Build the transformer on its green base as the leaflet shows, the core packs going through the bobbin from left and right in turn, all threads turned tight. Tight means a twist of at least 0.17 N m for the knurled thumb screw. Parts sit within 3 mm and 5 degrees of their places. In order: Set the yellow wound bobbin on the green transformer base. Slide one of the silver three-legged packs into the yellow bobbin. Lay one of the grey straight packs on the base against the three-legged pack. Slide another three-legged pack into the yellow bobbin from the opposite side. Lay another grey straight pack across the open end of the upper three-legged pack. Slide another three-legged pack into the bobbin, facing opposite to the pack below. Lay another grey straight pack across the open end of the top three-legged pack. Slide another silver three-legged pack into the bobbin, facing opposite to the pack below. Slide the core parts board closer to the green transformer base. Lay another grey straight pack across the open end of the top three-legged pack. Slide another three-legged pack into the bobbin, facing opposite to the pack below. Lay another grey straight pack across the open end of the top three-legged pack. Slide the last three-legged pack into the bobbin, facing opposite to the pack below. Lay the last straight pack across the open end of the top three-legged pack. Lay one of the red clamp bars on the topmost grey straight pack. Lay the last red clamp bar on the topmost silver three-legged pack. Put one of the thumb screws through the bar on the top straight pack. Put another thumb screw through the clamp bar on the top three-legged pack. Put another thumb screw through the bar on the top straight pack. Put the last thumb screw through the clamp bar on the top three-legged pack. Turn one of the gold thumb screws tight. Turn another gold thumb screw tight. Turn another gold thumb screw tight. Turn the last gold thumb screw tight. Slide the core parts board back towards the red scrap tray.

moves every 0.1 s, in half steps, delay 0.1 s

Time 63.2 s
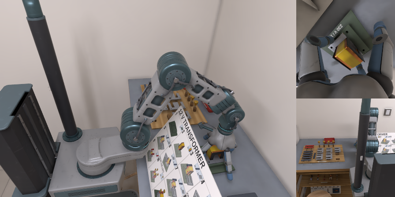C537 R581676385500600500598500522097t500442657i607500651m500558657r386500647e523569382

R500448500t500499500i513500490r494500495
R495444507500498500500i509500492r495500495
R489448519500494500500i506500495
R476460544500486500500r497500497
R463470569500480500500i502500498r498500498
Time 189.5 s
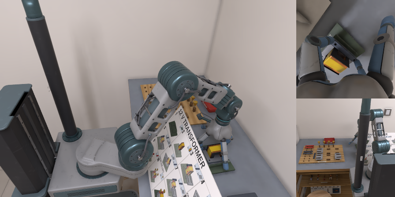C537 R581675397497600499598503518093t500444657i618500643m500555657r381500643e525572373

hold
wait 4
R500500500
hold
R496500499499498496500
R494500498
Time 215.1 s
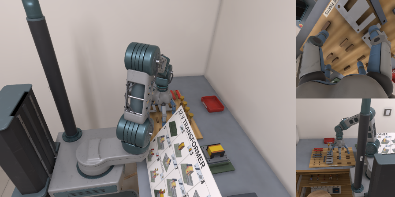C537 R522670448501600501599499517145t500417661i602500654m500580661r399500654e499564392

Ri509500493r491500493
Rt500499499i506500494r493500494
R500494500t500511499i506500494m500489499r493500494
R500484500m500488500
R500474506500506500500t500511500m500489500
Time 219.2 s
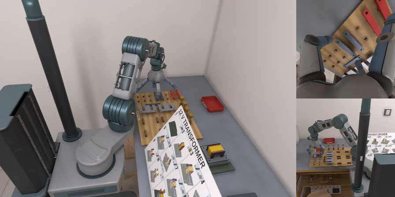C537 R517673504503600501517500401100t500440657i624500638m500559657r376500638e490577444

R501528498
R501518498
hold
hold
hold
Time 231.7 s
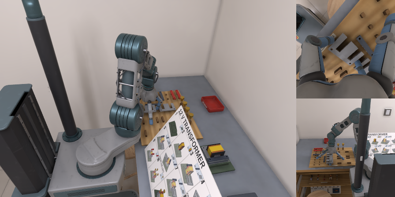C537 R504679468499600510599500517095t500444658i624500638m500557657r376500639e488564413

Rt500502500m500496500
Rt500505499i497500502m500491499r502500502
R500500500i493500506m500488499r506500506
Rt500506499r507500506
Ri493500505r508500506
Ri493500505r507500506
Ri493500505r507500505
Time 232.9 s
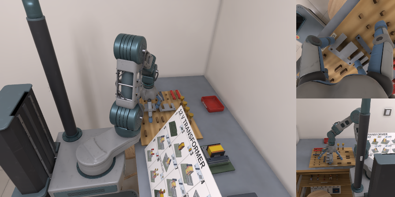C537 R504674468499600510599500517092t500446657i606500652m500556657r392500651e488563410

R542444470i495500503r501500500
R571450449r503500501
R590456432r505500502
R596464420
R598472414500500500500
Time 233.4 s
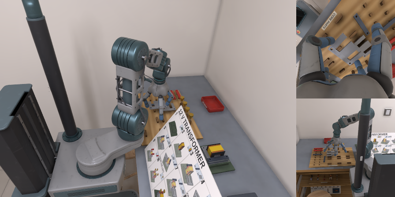C537 R520661456499599510599500517092t500446657i600500655m500556657r398500653e489562396

R596478409
R595482404500498500500
R592486401
R588490400
R585492398
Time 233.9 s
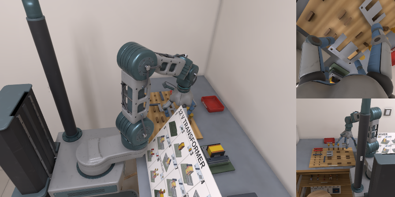C537 R545657431498599511598500518092t500446657i600500655m500556657r399500654e495562384

R582494395
R581498391498500499500
R577500389
R573502388
R570506387
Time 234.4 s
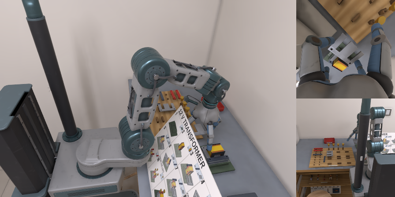C537 R566656403498599510598500519092t500446657i600500655m500556657r399500654e504563375

R563510389501498498500
R556516395
R545520410
R532526427
R518532455
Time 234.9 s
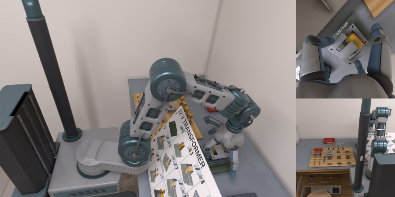C537 R581660376498599511598500520092t500446657i600500655m500556657r399500654e516566364

R507538479498500499500
R502532494
R500520500
R500510500
hold
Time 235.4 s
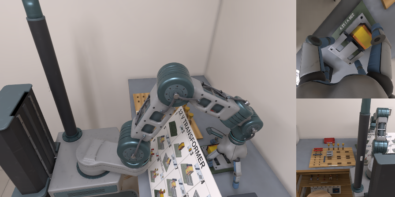C537 R583668371498599510598500520092t500446657i600500655m500556657r399500654e521568362

R499502502
hold
hold
R500498500
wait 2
R502500501i500500499m500491499
R503504503498502499500t500505499i502500499m500492499r499500500
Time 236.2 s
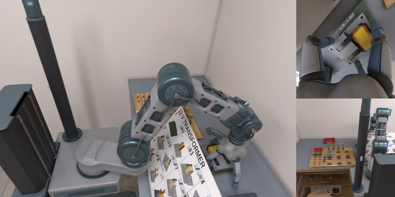C537 R583669371498599510598500520092t500446657i600500655m500556657r399500654e521568362

R504506506496502499500t500504500i503500498r497500499
R502508505i504500498m500493500r496500498
R501508503i504500498r496500498
R499506502i504500498r496500498
R499504504i504500498r496500498
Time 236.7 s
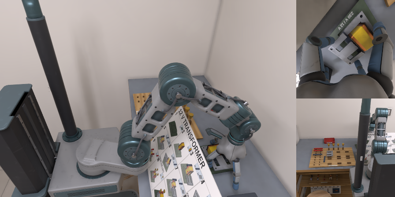C537 R584671372499600508598500519092t500445658i605500652m500556658r396500652e523569363

R499502504i503500498r497500498
R499500504m500494499
R500498506i502500499r498500499
R499498508
R499498510i501500499
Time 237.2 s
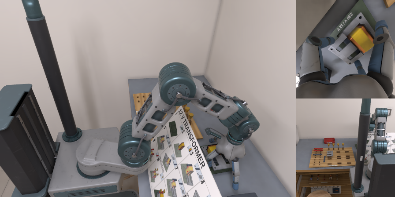C537 R584671374499600508598500519092t500445658i609500650m500557658r391500650e523569364

R497498509
R498498512i501500499r500500499
R498500512
R498500512
R498500512
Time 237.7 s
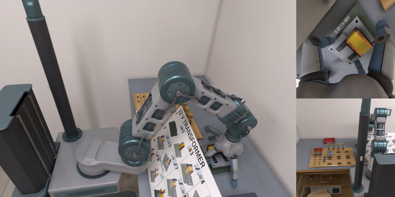C537 R583672377499600508598500519092t500445658i610500649m500557657r391500649e523569365

R498498512
R498498512
R496498511
R498500512
R498500512
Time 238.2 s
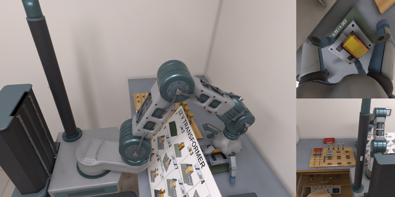C537 R582672380499600508598500519092t500445658i610500649m500557657r391500649e522568367

R498500512
R498498512
R499498510
R499498510
R499500510
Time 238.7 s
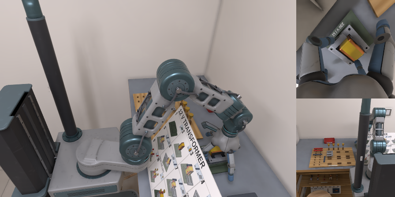C537 R582672383499600508598500519092t500445658i610500649m500556657r391500649e522568368

R499498510
R497498508
R498500506
R499502504
hold
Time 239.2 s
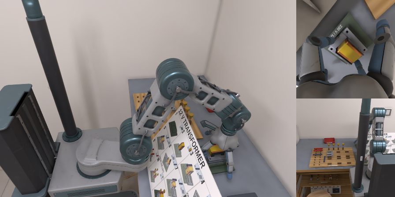C537 R581672385499600508598500519092t500445658i610500649m500556657r391500649e522568369

hold
hold
R500498500
R499498502
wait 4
R500500500
hold
hold
R499500502t500503500m500495500
Rt500501500m500498500
Rt500499500m500501500
R500500500t500497500m500503500
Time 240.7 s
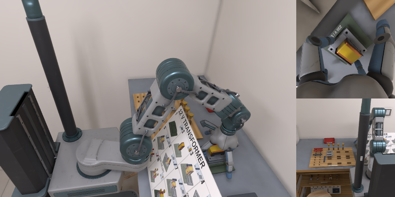C537 R581672385499600508598500519093t500445658i610500649m500557658r391500649e522568370

Rt500496500m500504500
hold
Rt500497500i505500496m500501500r495500497
Ri509500493r492500495
Rt500499500i511500492r491500494
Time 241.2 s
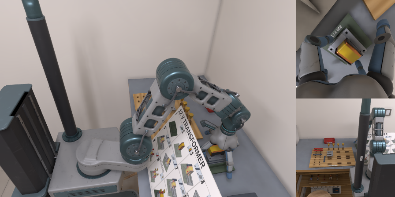C537 R581672385499600509598500519101t500440658i612500647m500560658r389500648e522568370

Rr492500494
Ri506500495r492500494
R500494500r494500495
R500484500i502500498
R499470502
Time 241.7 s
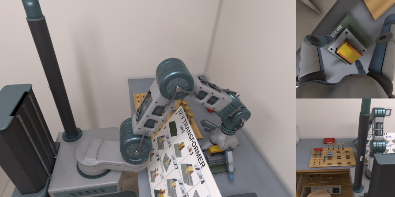C537 R581671385499600508598500519101t500440658i623500639m500560658r377500639e522568370

R498458506500498500500
R490458522500490500500
R480464544499484497500
R468472572499474497500
R459476592499466497500
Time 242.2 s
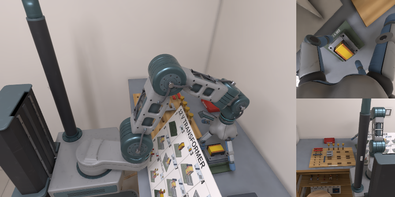C537 R578662392499600508596498527101t500440658i624500639m500560658r376500638e516566371

R453482602499462497500
R449486607497460497500
R449490609497460497500
R451494610499460497500
R451496608499460497500e492502540
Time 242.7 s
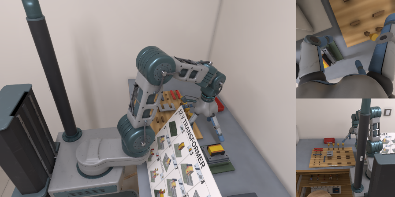C537 R566658419500600506581497559101t500440658i624500639m500560658r376500638e509564381

R451498608499460496500
R451500610499458496500
R450500612499458497500
R451502610499460497500
R451504608499460497500
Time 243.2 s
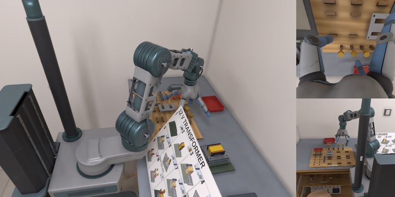C537 R551657451501600504550496587101t500440658i624500639m500560658r376500638e506565398

R451506610497460497500
R451510610497460497500
R451512610499460497500
R451512608499460497500
R452516606499460497500
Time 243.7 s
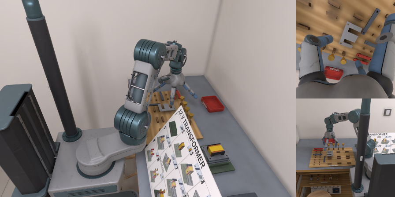C537 R538660480502600502515498599101t500440658i624500639m500560658r376500638e504571419

R453522602499462497500
R460524588499468497500
R466524573499472497500
R474524555498480499500
R482526538500486500500
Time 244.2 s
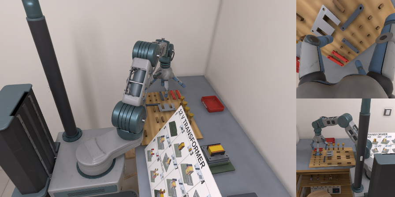C537 R529666501503600500487500599101t500440658i624500639m500560658r376500638e501578435

R493522521
R497514509503496499500
R499508504
hold
hold
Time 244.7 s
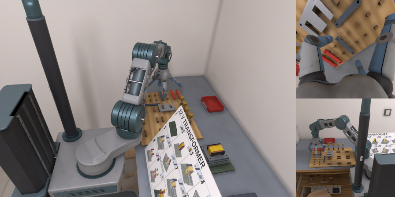C537 R527670505504600501482500598101t500440658i624500639m500560658r376500638e501582440

R501500498
hold
hold
hold
R498516499
R498532499497502501500
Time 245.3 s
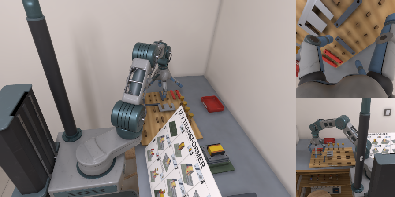C537 R527670505504600501482500598101t500440658i624500639m500560658r376500638e501582440

R499542497
R500538500
R499528497
R500516500
R500508500
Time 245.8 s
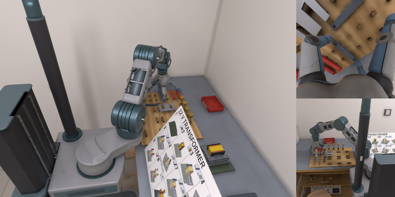C537 R526679505503600500483501599101t500440658i624500639m500560658r376500638e502585443

hold
hold
Rt500505500m500495500
hold
Rm500495500
Rt500505500m500495500
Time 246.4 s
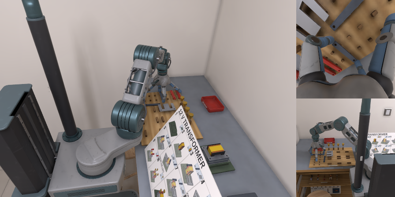C537 R526680505503600500483501599094t500444658i624500639m500557658r376500638e502585443

Rt500503500
Rt500503499i497500502r503500502
Ri496500504r504500504
Ri495500504r505500504
Rt500502500i493500505r507500505
hold
R500498500i494500504m500495499r506500504
R500494500
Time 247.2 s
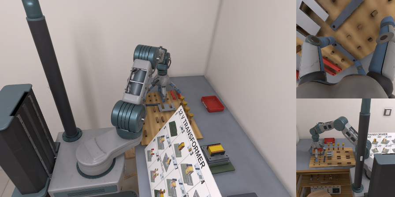C537 R526680505503600500483501599093t500444657i616500645m500557658r384500644e502585443

R500486500
R501468498
R502452494500502500500
R511440476500510500500
R520440454500520500500
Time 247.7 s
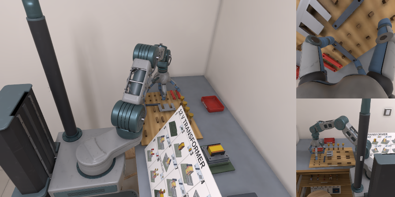C537 R527674504503600500484500599093t500444657i613500647m500556657r387500647e501583441

R537446426500530500500
R547454404500538500500
R553462393499544502500
R552470389499546502500
R554478388499546502500
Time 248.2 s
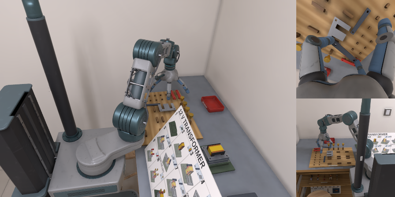C537 R538660482503600500517500599093t500444657i613500647m500556657r387500647e504571419

R554482388499546502500
R554486388499546502500
R553488387499546502500
R553490387498546499500
R554492388498546499500
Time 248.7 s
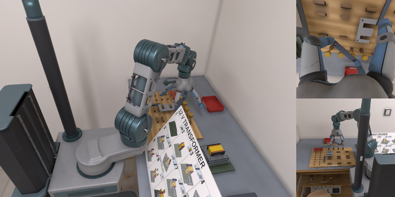C537 R551656455502600499552500585093t500444657i613500647m500556657r387500647e506566403

R555496388497546501500
R554500388499546502500
R555502388500546500500
R555506388498546499500
R553510392498544499500
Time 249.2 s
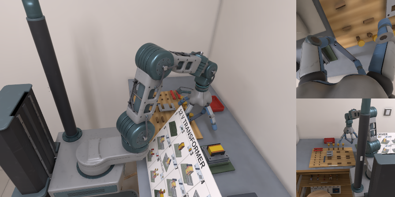C537 R565655425501600499583500556093t500444657i613500647m500556657r387500647e508564388

R551514397498542499500
R542520411498536499500
R533526431498528499500
R521534459500518500500
R512538479500508500500
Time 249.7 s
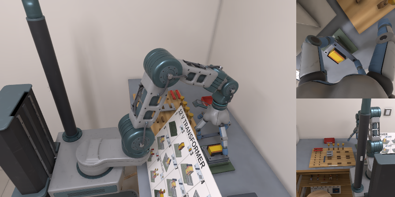C537 R577660400500600497597501524093t500444657i613500647m500556657r387500647e515566380

R503532492
R501522498
R498512499
R499506502
R499502502
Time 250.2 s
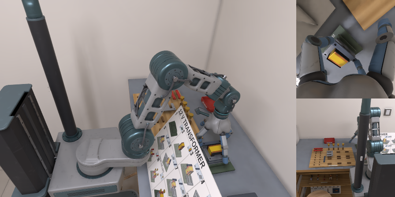C537 R578667397499600497598501520093t500444657i613500647m500556657r387500647e518567380

hold
hold
hold
R501504498496502499500
R503510497494502498500
R503516499494500498500
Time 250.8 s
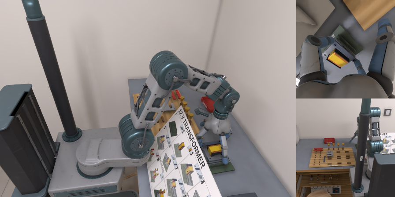C537 R578668397500600496598501520093t500444657i613500647m500556657r387500647e519567381

R503516499
R501514496
R499510496
hold
hold
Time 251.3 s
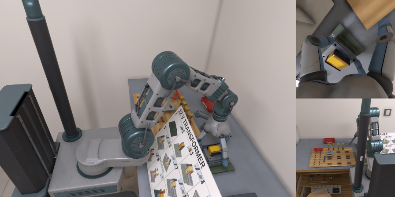C537 R579672396501600494598500520093t500444657i613500647m500556657r387500647e520568382

hold
Rt500502500m500498500
Rt500501500m500501500
Rt500498500m500502500
Rt500496500m500504500
Rm500503500
Ri501500499m500502500r499500499
Ri506500496r494500496
Ri507500495r493500495
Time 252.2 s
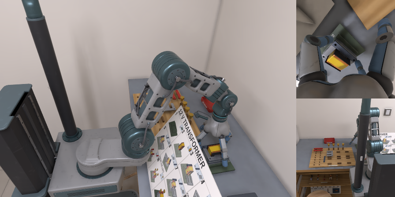C537 R579672396501600494598500520100t500440658i613500647m500560657r387500647e520568382

Ri509500493r493500495
Rr494500495
R500496500i505500496r495500496
R500490500
R500476500
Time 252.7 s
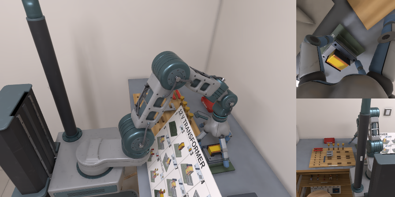C537 R579672396501600494598500520100t500440658i622500639m500560657r378500640e520568382

R500458500
R495442507500492500500
R488432521500476500500e470488489
R478434539501456503500
R469442553502438505500
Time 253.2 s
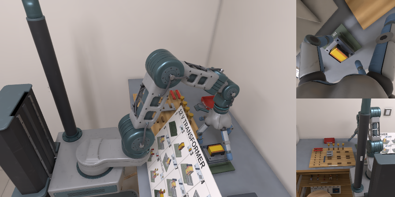C537 R578660398502600494596500527101t500440658i624500638m500560657r376500638e514566380

R461454563502426505500
R458464570502420505500
R458474570503418503500
R458482572503416503500
R455486573503416503500
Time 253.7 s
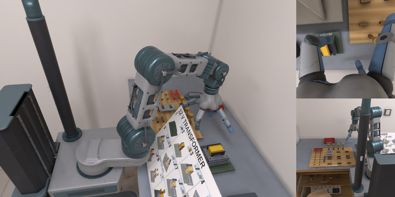C537 R568648415501600497559501581101t500440658i624500638m500560657r376500638e507564381

R456490571504416501500
R458496572506416502500
R458500572506416502500
R458502572504414499500
R456506571505414498500
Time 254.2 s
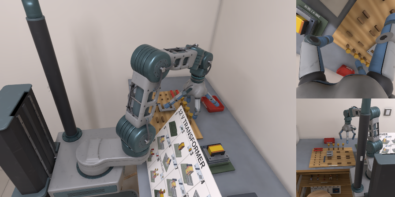C537 R556646434500600502485499599101t500440658i624500638m500560657r376500638e505564385

R456510571505416498500
R458514572505416498500
R458520572505416498500
R458524572506418496500
R458530570506420496500
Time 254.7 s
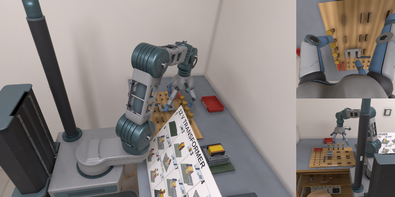C537 R544650455499600506415496552101t500440658i624500638m500560657r376500638e505565395

R460540566506422496500
R465548558506430496500
R471550547504444495500
R479550535504460495500
R486546523503474497500
